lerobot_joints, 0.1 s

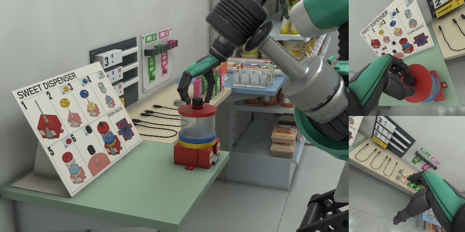R joints 157 81 -90 96 95 -107 15, 406 -437 394, 0 0 -100, 100 0 0, 96, tips 15 -12 123, 21 106 124, 4 106 125, -13 107 122, -28 104 102. L joints 148 23 -112 112 -87 83 -74, 481 29 193, -1 -1 -100, -91 -40 1, 38, tips 15 -20 125, 21 -73 126, 4 -73 125, -13 -73 121, -28 -75 109. Torso joints 172. Base. Camera -23 1174 539, 43 -85 -30, -89 -45 -1
{"right_j1.pos": 157.4, "right_j2.pos": 81.2, "right_j3.pos": -90.0, "right_j4.pos": 95.7, "right_j5.pos": 94.6, "right_j6.pos": -107.4, "right_j7.pos": 15.2, "right_grip.pos": 100, "right_thumb_x.pos": 14.9, "right_thumb_y.pos": -12.0, "right_thumb_z.pos": 123.1, "right_index_x.pos": 21.1, "right_index_y.pos": 105.6, "right_index_z.pos": 124.2, "right_middle_x.pos": 4.0, "right_middle_y.pos": 106.3, "right_middle_z.pos": 125.3, "right_ring_x.pos": -12.5, "right_ring_y.pos": 106.7, "right_ring_z.pos": 121.6, "right_little_x.pos": -28.1, "right_little_y.pos": 104.4, "right_little_z.pos": 102.2, "left_j1.pos": 148.0, "left_j2.pos": 22.7, "left_j3.pos": -112.4, "left_j4.pos": 111.6, "left_j5.pos": -87.5, "left_j6.pos": 83.2, "left_j7.pos": -73.7, "left_grip.pos": 39, "left_thumb_x.pos": 14.8, "left_thumb_y.pos": -20.3, "left_thumb_z.pos": 124.7, "left_index_x.pos": 21.3, "left_index_y.pos": -72.8, "left_index_z.pos": 125.6, "left_middle_x.pos": 3.5, "left_middle_y.pos": -72.8, "left_middle_z.pos": 125.4, "left_ring_x.pos": -12.6, "left_ring_y.pos": -73.1, "left_ring_z.pos": 121.5, "left_little_x.pos": -27.9, "left_little_y.pos": -75.0, "left_little_z.pos": 108.8, "t1.pos": 172.1, "forward.pos": 0.0, "left.pos": 0.0, "turn_left.pos": 0.0}

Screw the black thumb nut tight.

{"right_j1.pos": 157.5, "right_j2.pos": 81.1, "right_j3.pos": -89.9, "right_j4.pos": 95.6, "right_j5.pos": 94.6, "right_j6.pos": -107.4, "right_j7.pos": 15.2, "right_grip.pos": 100, "right_thumb_x.pos": 14.9, "right_thumb_y.pos": -12.0, "right_thumb_z.pos": 123.1, "right_index_x.pos": 21.1, "right_index_y.pos": 105.6, "right_index_z.pos": 124.3, "right_middle_x.pos": 3.9, "right_middle_y.pos": 106.3, "right_middle_z.pos": 125.3, "right_ring_x.pos": -12.6, "right_ring_y.pos": 106.7, "right_ring_z.pos": 121.6, "right_little_x.pos": -28.1, "right_little_y.pos": 104.3, "right_little_z.pos": 102.2, "left_j1.pos": 147.5, "left_j2.pos": 11.3, "left_j3.pos": -114.4, "left_j4.pos": 99.5, "left_j5.pos": -76.6, "left_j6.pos": 96.5, "left_j7.pos": -52.0, "left_grip.pos": 39, "left_thumb_x.pos": 15.0, "left_thumb_y.pos": -19.5, "left_thumb_z.pos": 124.7, "left_index_x.pos": 21.3, "left_index_y.pos": -72.7, "left_index_z.pos": 125.6, "left_middle_x.pos": 3.6, "left_middle_y.pos": -72.1, "left_middle_z.pos": 125.3, "left_ring_x.pos": -12.6, "left_ring_y.pos": -72.9, "left_ring_z.pos": 121.4, "left_little_x.pos": -27.8, "left_little_y.pos": -75.2, "left_little_z.pos": 108.8, "t1.pos": 171.9, "forward.pos": -0.1, "left.pos": 0.1, "turn_left.pos": 0.0}
